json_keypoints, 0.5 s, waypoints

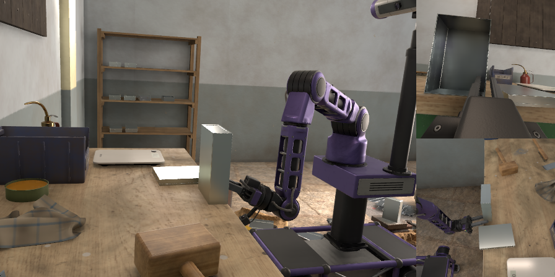R 594 248 31, 92 0 39, 0 -100 0, 22. Camera 838 1155 317, -24 -95 -19, -97 24 6
{"arm": {"points": [483.5, 248.1, -15.4, 594.2, 269.0, 31.0, 594.1, 227.0, 31.1]}}

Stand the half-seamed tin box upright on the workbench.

{"arm": {"points": [493.0, 247.9, -16.9, 603.3, 257.6, 30.4, 603.2, 237.6, 30.4]}}
